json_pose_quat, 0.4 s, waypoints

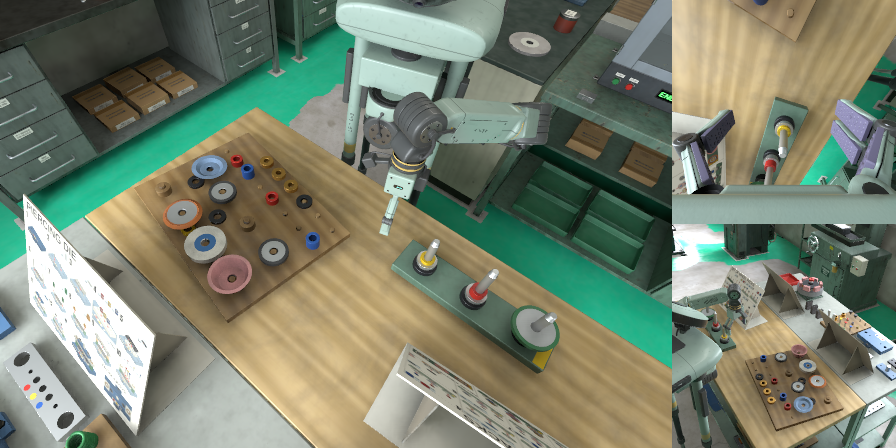R 555 106 195, 3 0 -100, -100 1 -3, 116. Base. Camera 1059 138 835, -54 -17 -82, -37 93 5
{"arm": {"position": [0.555, 0.106, 0.195], "rotation": [0.013, -0.705, 0.709, -0.012], "gripper": 0.116}, "base": [0.000, 0.000, 0.000]}

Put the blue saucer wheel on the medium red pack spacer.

{"arm": {"position": [0.538, -0.044, 0.166], "rotation": [0.009, -0.749, 0.662, -0.018]}}
